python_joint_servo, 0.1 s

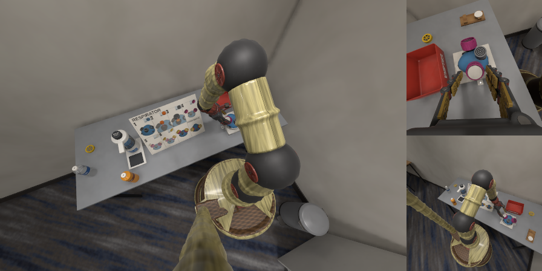R joints -8 8 44 105 -61 41 -24, 482 -99 129, 7 -57 -82, -99 4 -12, 63. Torso joints 266. Base. Camera 36 177 935, 40 -10 -91, -25 -97 0
arm.servo_j([-0.134, 0.135, 0.773, 1.836, -1.065, 0.713, -0.423])
arm.gripper.move(0.063)
torso.move(0.266)
base.move(0.000, 0.000, 0.000)

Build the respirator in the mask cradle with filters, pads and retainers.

arm.servo_j([-0.081, 0.074, 0.729, 1.883, -1.002, 0.702, -0.475])
arm.gripper.move(0.068)
